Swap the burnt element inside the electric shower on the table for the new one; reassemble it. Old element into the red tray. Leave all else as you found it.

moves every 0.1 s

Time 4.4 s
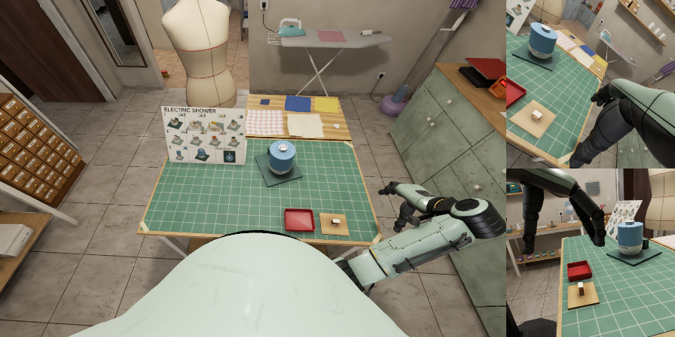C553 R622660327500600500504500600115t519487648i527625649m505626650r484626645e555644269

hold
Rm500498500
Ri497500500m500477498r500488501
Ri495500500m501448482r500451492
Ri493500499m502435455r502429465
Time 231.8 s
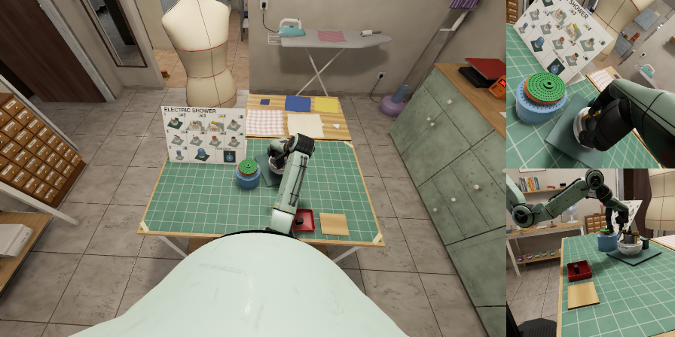C553 R527680396500600500467500594024t519526648i520585649m508553589r487548580e516651292

R499494510
R500497523
R499504527
R499512521i500499500
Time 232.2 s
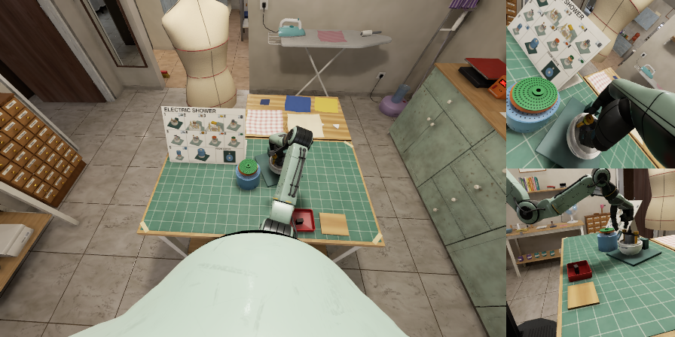C553 R526679404500600499467501594025t520526648i519587650m508553589r487548580e517647299

R499512512501491500500
R500504504501476500500
R501500500500466500500
R501500499500463500500
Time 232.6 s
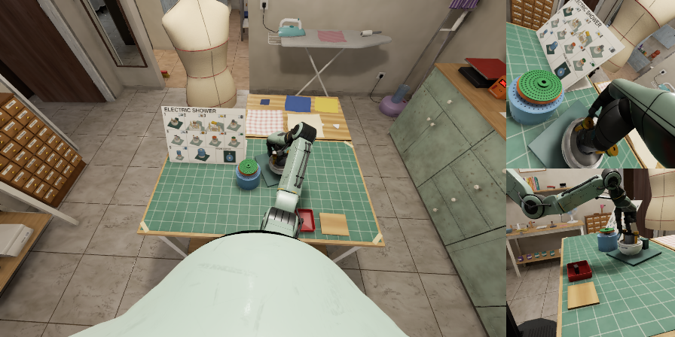C553 R526682407501600499440501580025t520526648i519587650m508553589r487548580e521641307

R501500500500464501500
R500499500500465501500
R500498500500471501500
R500499499500484500500
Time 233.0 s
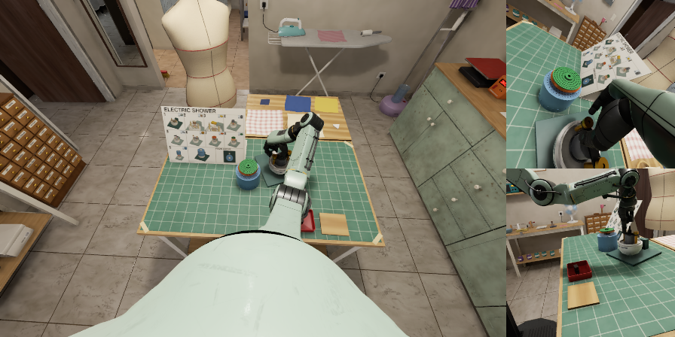C553 R526682407500600500408500540025t520526648i519587650m508553589r487548580e527628319

hold
hold
hold
Rt500502500i500496500
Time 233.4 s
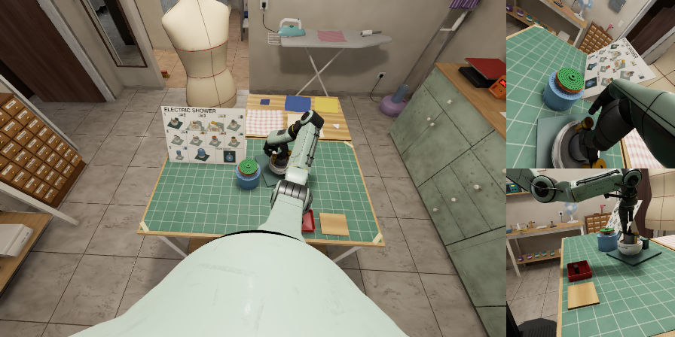C553 R526682407500600500407500536025t520526648i519587650m508553589r487548580e527627320

R501500500500501500500t500504500i501494500
R501500500500502500500i501494500
Rt500504500i501494500
R500500500500501500500t500503500i501494500
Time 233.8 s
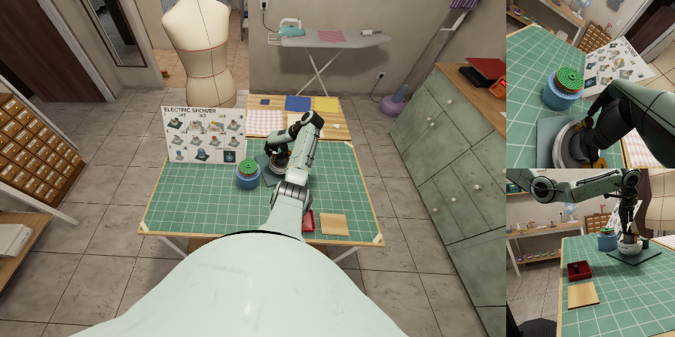C553 R526682407500600500407500537018t520530648i520581650m508553589r487548580e527628320

R500500500500501500500t500503500i501494500
R500500500500501500500t500503500i501494500
R500500500500501500500t500504500i500499499
R500500500500501500500t500504500
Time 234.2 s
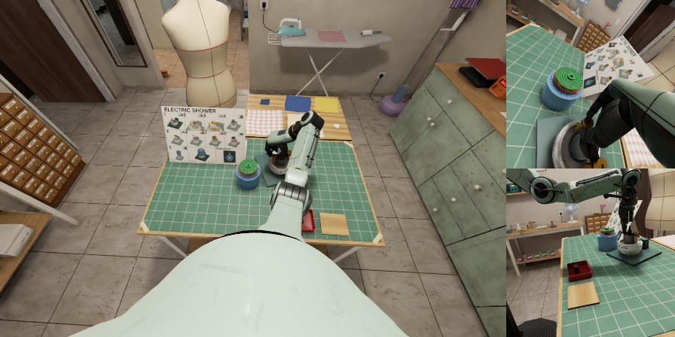C553 R526682407500600500408500539012t520533648i521576651m508553589r487548580e527628319

R500500499500504500500t499504500i499500499
R500499500500515500500t500499500
R500500500500527500500t500504499i500494499m500500499r500500499
R500500500500533500500t501507498i501490498m500500496r500500496
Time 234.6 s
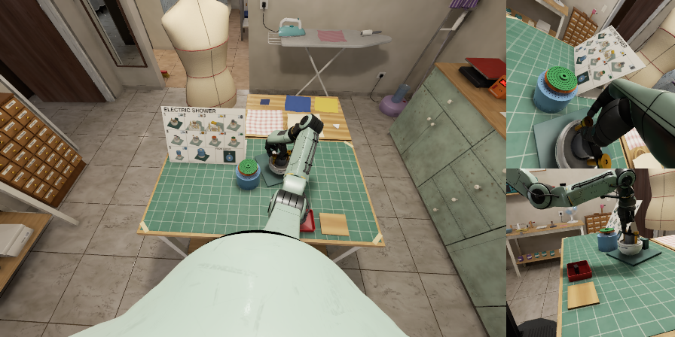C553 R526682407500600500419500559010t519535648i521577650m508553589r487548579e525635313

R500500499500535500500t501510497i502488497
R500500499501536499500t501511497i502488496m500500496r500500496
R500500500501536499500t502513497i502486496m500500496r500500497
R500500500500535500500i502486495m500500496r500500497
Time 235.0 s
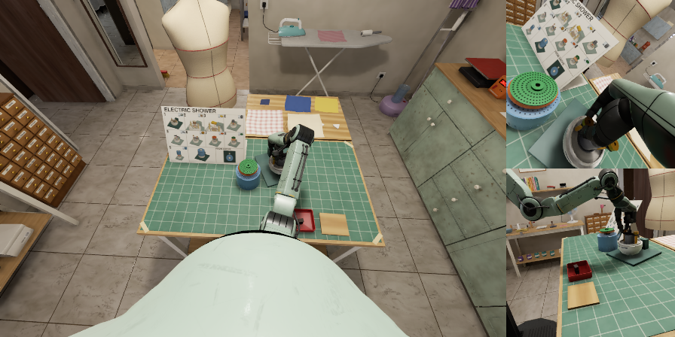C553 R526682407500600500462500592007t519537648i521574650m508553584r487548575e518645301

R500500499500534500500t503514496i502485495m500500496r500500497
R500500499500533499500m500500496r500501497
R500500500500533499500r500501497
R500500500500533499500m500500497r500501497
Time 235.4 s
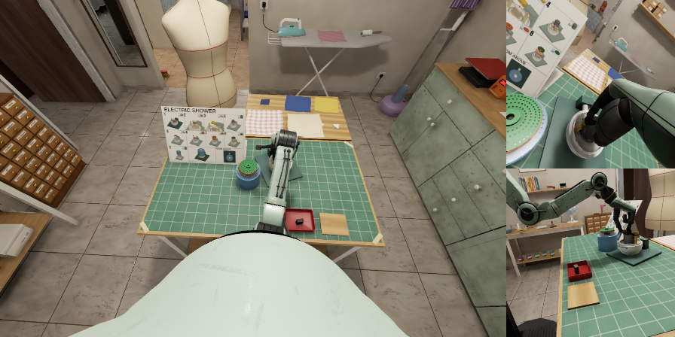C553 R526682407499600500513500599007t519537648i521574649m508553579r487549571e511649296

R500500499500533499500m500500497r500501497
R500500500500533499500
R500500500500533499500
R500500499500522499500i502486496m500501499r500502499
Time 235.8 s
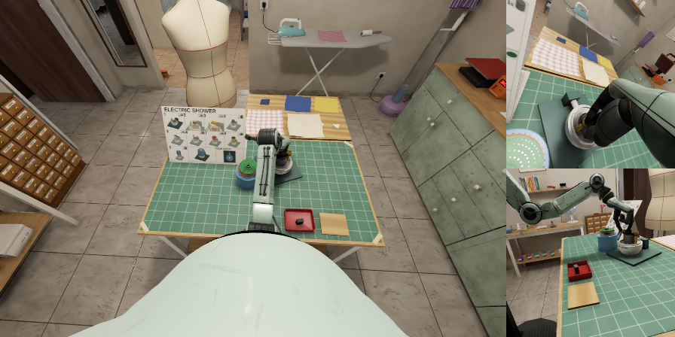C553 R526682407499600500560500580007t518537648i521574649m508553576r487550568e505649297

R500500499499508499500
hold
hold
Rt503508498i501491498
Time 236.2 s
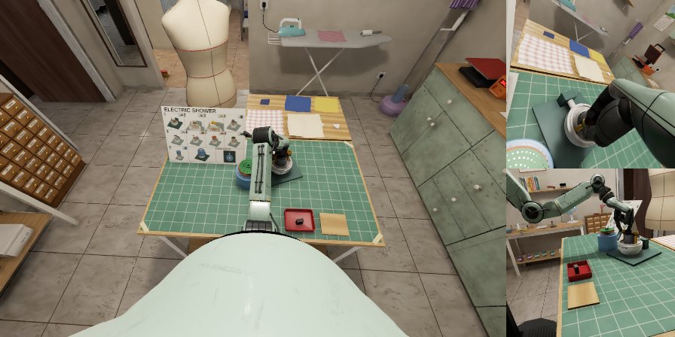C553 R526682407500600500565500576007t517538648i521574650m508554576r487552567e504648298

R501500499500499500500t500501500i500499500
Rt500499500i500501500
R500500499499496500500
R500501499499484500500t500499500i500501500
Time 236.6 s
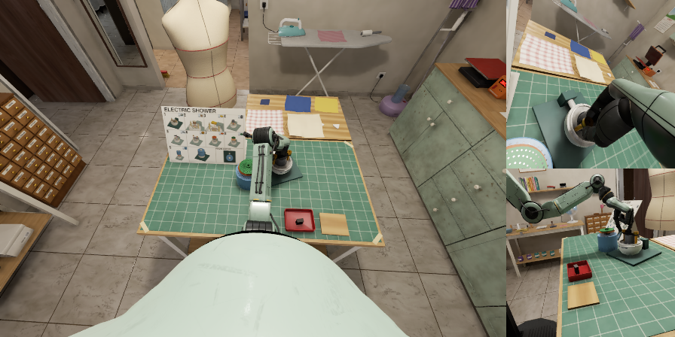C553 R526682407501600500563500578010t517536648i521576650m508554576r487552567e505648298

R500501500500472501500
R500500499500467501500t500496500i499503500
R500500499500466501500i499504499
R500500501500466501500
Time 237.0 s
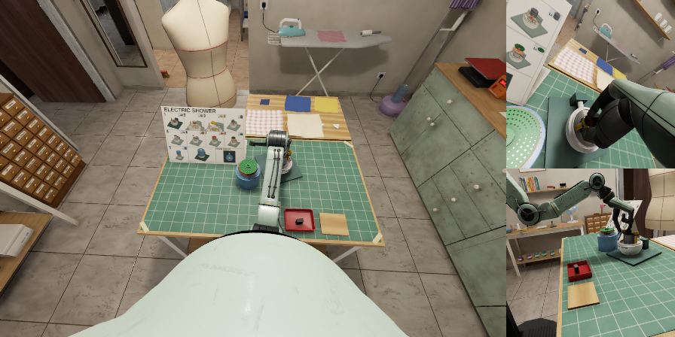C553 R526682407501600499522500598014t517533648i520579650m508554576r487552567e509650296

R500500501500466501500t500499500
R500499500500466501500t501500500i500501500m500499504r500498504
R500499500501472501500t502499501i500501501m500498508r500497507
R500499500501486501500m500498509r500497508
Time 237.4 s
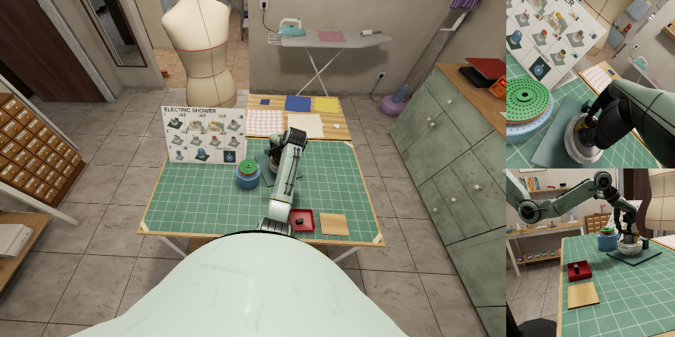C553 R526682407501600500474500597016t517532648i520581649m509553579r487550571e515647299

R500500500500496501500m499499508r500499507
Rt501499500m499500506r500500506
Rm500500503r500500504
Rt501504500i500497500m500501503
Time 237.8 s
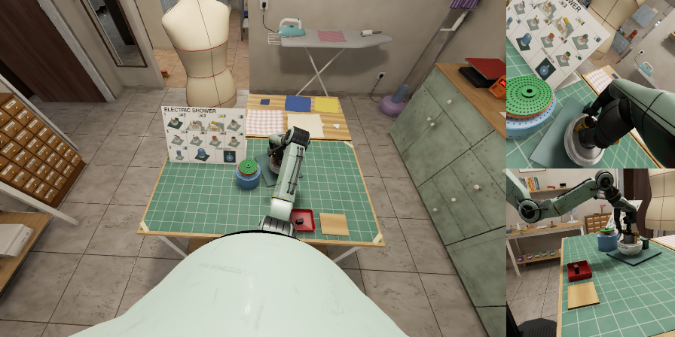C553 R526682407500600500470500596017t519531649i520582650m508552588r487549579e516646300

R500500500500501500500t500505500i500495500
Ri500495500
R500500500500501500500t500505500i500495500
R500500500500501500500t500504500i500495500
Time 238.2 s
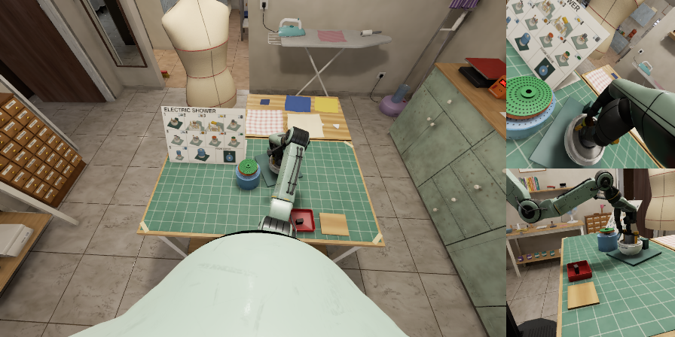C553 R526682407500600500472500596010t519536649i521577650m508553590r487549579e516646300

R500500500500501500500t500504500i500499500
R500500500500508500500t501504498i501494498m500500499
R500500500500521500500t501510497i502488496m500500496r500500497
R499500500500530500500t502516495i503483495r500500496
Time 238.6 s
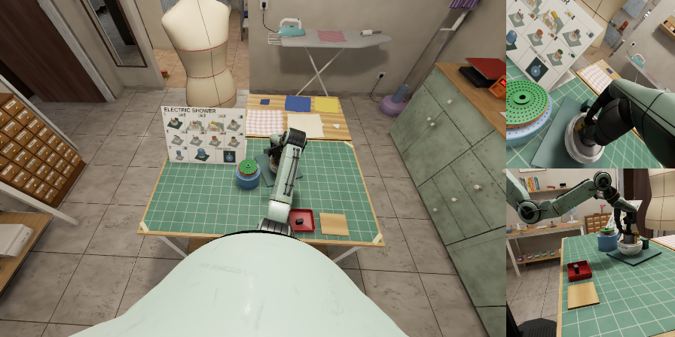C553 R526682407500600500487500599008t519537648i521575650m508553589r487549579e514648298

R499500499500533499500m500500496
R500499499500533499500m500500496r500500497
R500500499500533499500t505516496m500500496r500500497
R500500500500534499500m500500496r500500497
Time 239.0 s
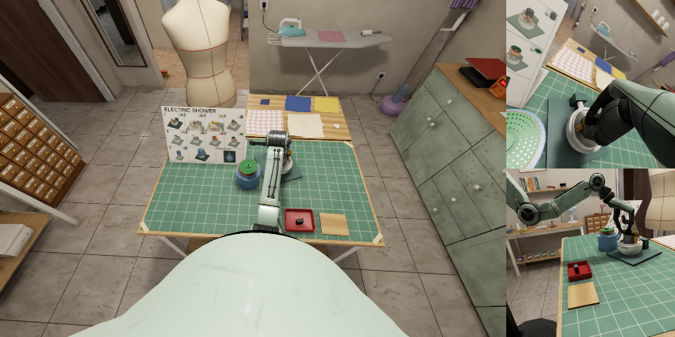C553 R526682407500600500537500593006t516538648i522574650m508553583r487549574e508650296

R500499500500534499500t507516496m500500496r500501497
R500499499500523499500m500500496r500501497
Rt512516496m500500497r500501497
Rm500500497r500501497
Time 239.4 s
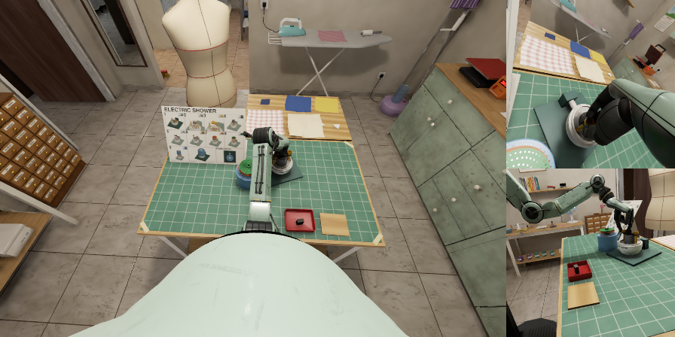C553 R526682407500600501565499576006t519539648i523574650m508553578r487550570e505648298

hold
Rt503512496i500487495m500501498
Rt501505499i500494499m500501500
Rt499500500i500501500m500500501r500499501
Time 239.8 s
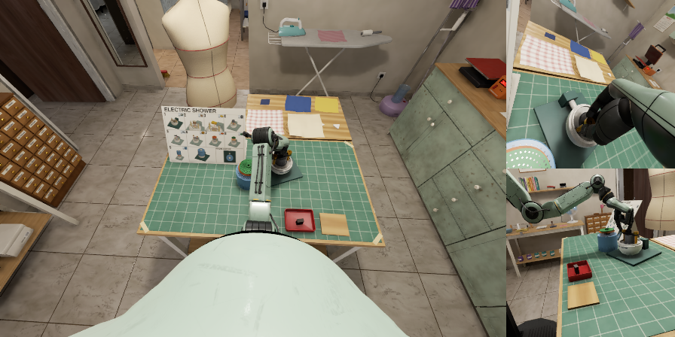C553 R525682407500600501565499576006t520539648i523575650m508554576r487550568e505648298

Rt499499500m500499502
R503500498t500499500i500501500
Rt500499500i500501500
R502500499t500498500i499502500
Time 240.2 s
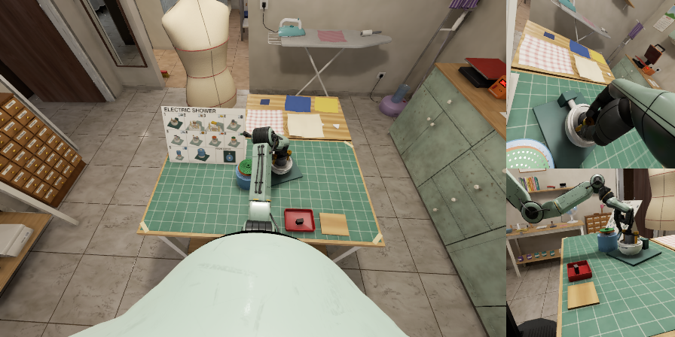C553 R526682407500600501565499576009t520536649i523577651m508553578r487549569e504648298

R501490498499499500500t499494499i498506499m500500502r500500502
R501477498t499490500i497509499m500500506r500499506
R496472498500494500500t499489500i497510499m500500507r500499507
R491476497500488500500t500489501i498510500m500500507r500499507
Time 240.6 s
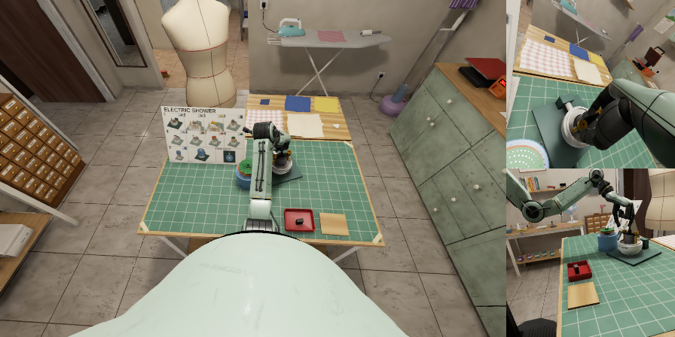C553 R525674407500600500562499578022t519527649i521586650m508552583r487548575e504648300

R488484495499484500500t500489500i499510500m500500506
R486491494499483500500t501489500i500510500r500500503
R486497494500482500500t500489500i500511500
R487499494500482501500t500488500i500511500m500500501
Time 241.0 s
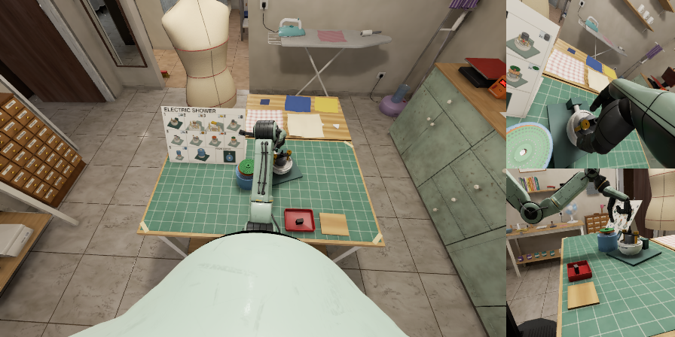C553 R519669404501600500540499592041t520515649i520598650m508552589r487548579e505649297

R487500494500482501500t500488500i500511500
R486500495500482501500t500488500i500511500
R486501495500482501500t500489500i500511500
R487500494500483500500t500489500i500511500
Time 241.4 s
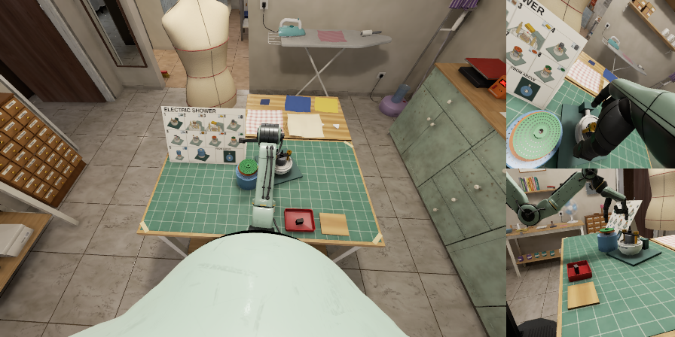C553 R513669402500600500513500599063t519500649i520612650m508552589r487548579e506650294

R487500493499483500500
R486500494499482501500
R486500495500482501500
R487501494500482501500
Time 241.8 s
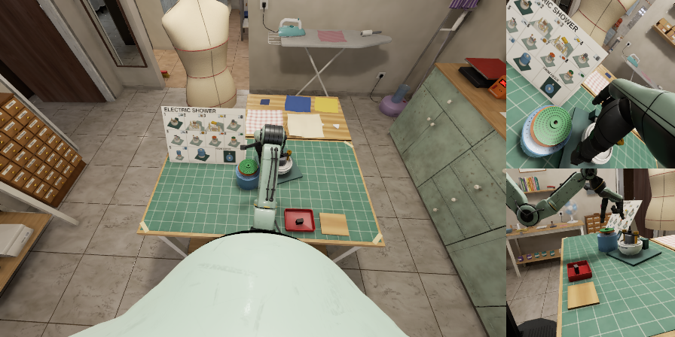C553 R507669399501600500485500599074t519492649i520620650m508552589r487548579e507651294

R487501494500483501500
R487502494500483501500
R487502494499482500500
R487503494499482500500
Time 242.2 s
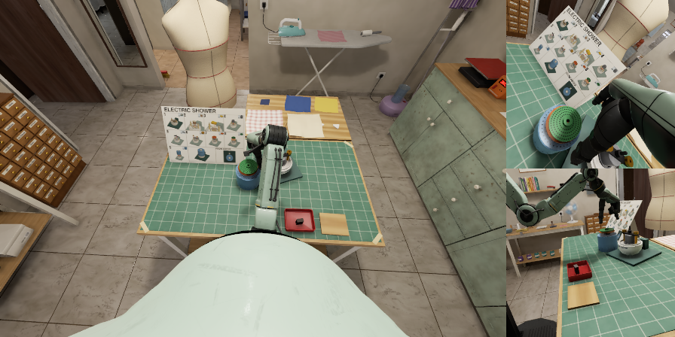C553 R501670396501600500459500591074t519492649i520620650m508552589r487548579e507651294

R486505495500483501500
R486507494500483501500
R489511495499485501500
R492515497500489500500
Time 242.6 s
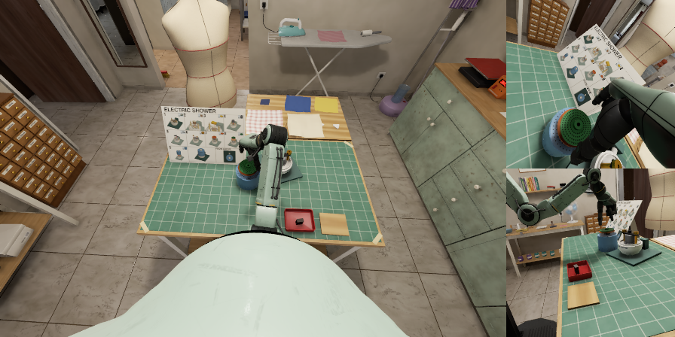C553 R495674394500600500437500578074t519492649i520620650m508552589r487548579e508650295

R495512498500494500500
R498505499
hold
hold
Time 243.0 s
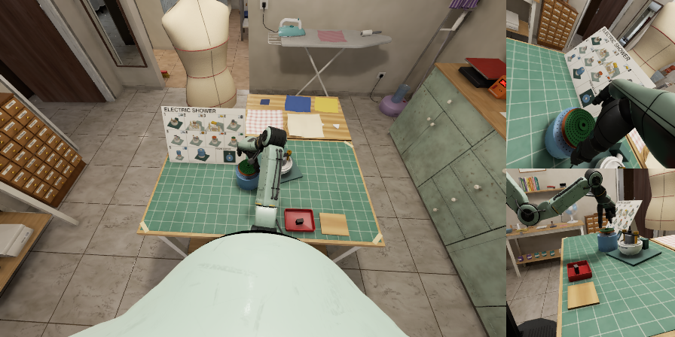C553 R494677393501600500433500574074t519492649i520620650m508552589r487548579e507650295

R501508500
R500516500
R500519500
R500519500
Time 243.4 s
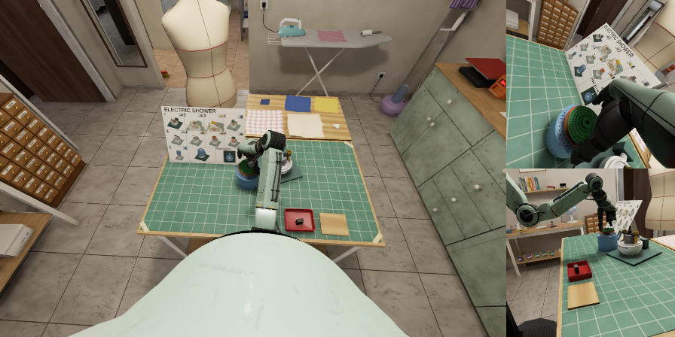C553 R494682393500600500433501574074t519492649i520620650m508552589r487548579e507651293

R500516500
R500512499
R500507500
hold
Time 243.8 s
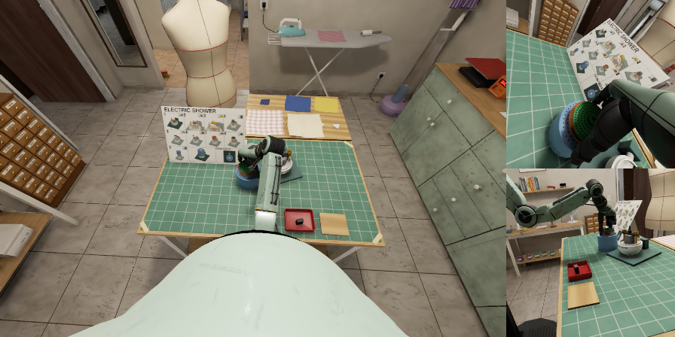C553 R494688393500600500433500574074t519492649i520620650m508552589r487548579e507652292

hold
hold
Rt500503500i500498500
Rt500504500i500497500
Rt500504500i500497500
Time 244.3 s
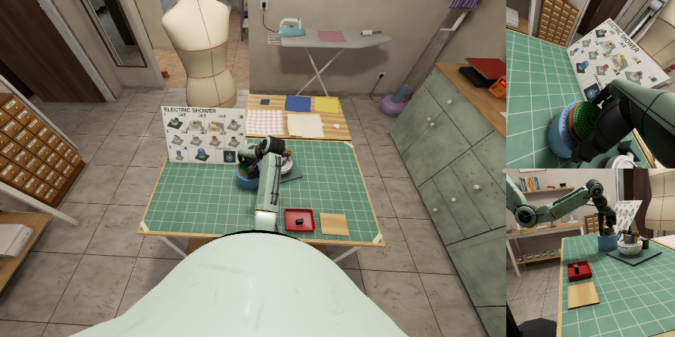C553 R494688393500600500433500574069t520496649i520617650m508552589r487548579e507652292

Rt500503500i500496500
Rt500504500i500496500
Ri500496500
Rt500503500i500497500
Rt500503500i500497500
Rt500503500i500497500
Rt500503500i500497500
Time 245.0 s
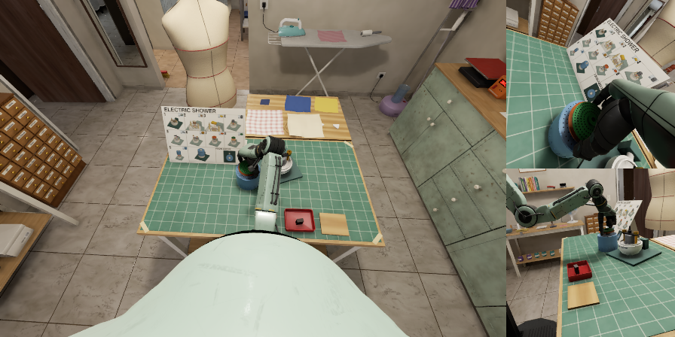C553 R494688393500600500433500574060t520502649i520610650m508552589r487548579e507652292

Rt500503500i500497500
Ri500501500
Ri500498500
Rt500505500i500494500m500500497r500501498
Rt500508500i500489500m500500496r500500496
Ri500491501
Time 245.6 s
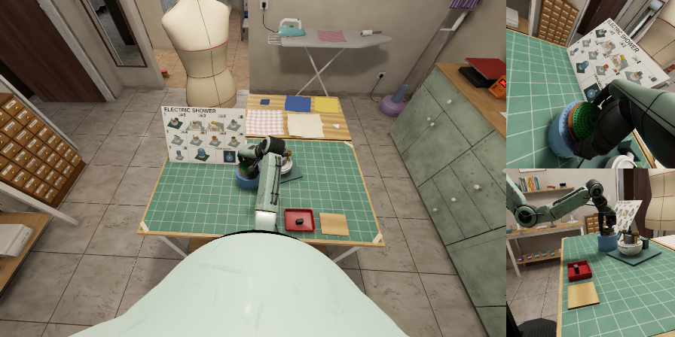C553 R494688393500600500433500574057t520504649i520607650m508552587r487549578e507652292

Rt500511500i501490500m500500496r500500497
Rt500512500i501490500m500500496r500500497
Ri501489500m500500496r500500497
Rm500500496r500500497
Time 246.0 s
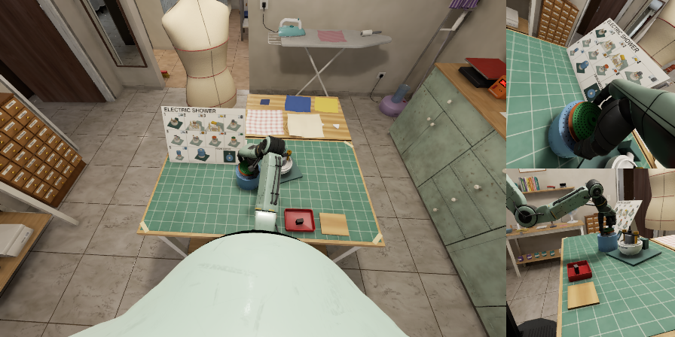C553 R494688393500600500433500574056t520505649i520607650m508553582r487549573e507652292

Rm500500496r500501497
R500498500
R500495500m500500497r500501497
R501489500
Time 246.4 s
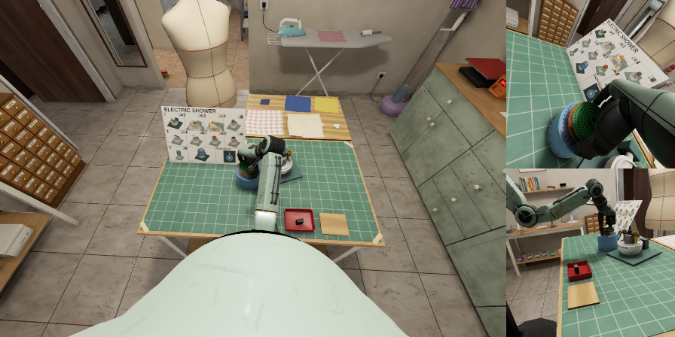C553 R494687393500600500433500574056t520505649i520607650m508553578r487550570e507652292

R503482501m500501498r500501498
R510478504
R519478508m500501499r500502499
R528478512
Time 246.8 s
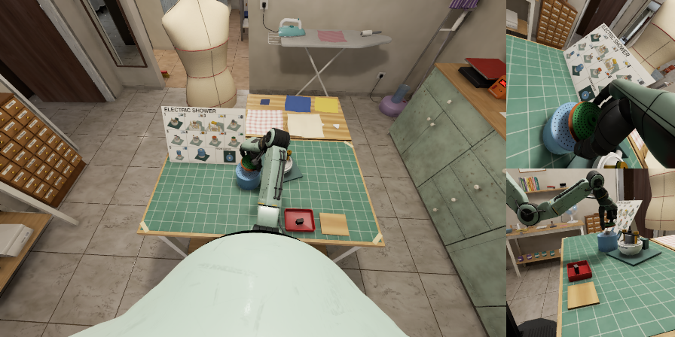C553 R499678395500600500433500574056t520505649i520607650m508554576r487551568e509649296

R536478515
R540480516
R541485516
R541490517
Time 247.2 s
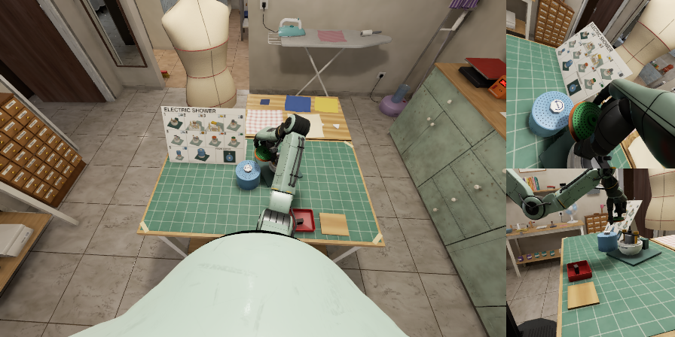C553 R516670402500600500433500574056t520505649i520607650m508554576r487552568e518642305

R542495517
R539499516
R532502513
R521507508
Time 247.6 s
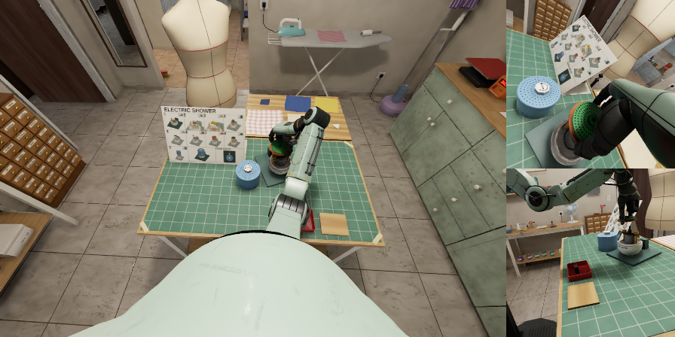C553 R532670409500600499433500574056t520505649i520607650m508554576r487552568e526634313

R510513504
R503513501
hold
hold
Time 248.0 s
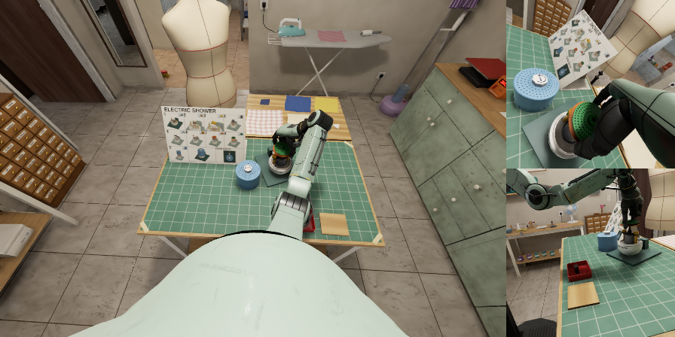C553 R536674410500600500433500574056t520505649i520607650m508554576r487552568e528634313

hold
hold
R499503500
R499505501
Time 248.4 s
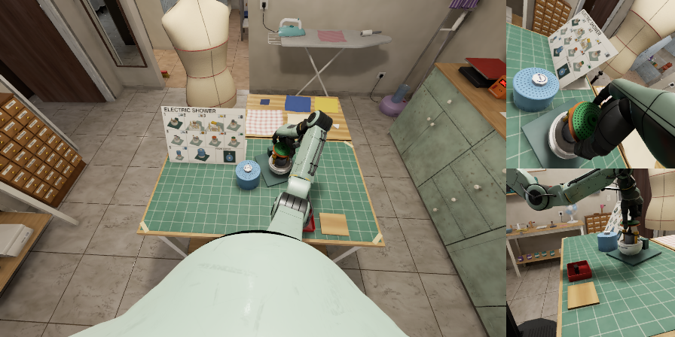C553 R535675410500600500433500574056t520505649i520607650m508554576r487552568e527634313

R499506501
R500505500
R500503499
hold
